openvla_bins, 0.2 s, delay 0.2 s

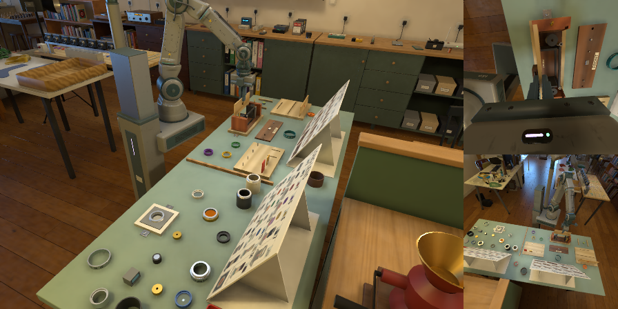R 53 -280 1432, -2 84 55, 91 24 -34, 5. Base. Camera 680, 2 -84 -54

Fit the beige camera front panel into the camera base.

128 141 136 128 128 128 1 128 128 128
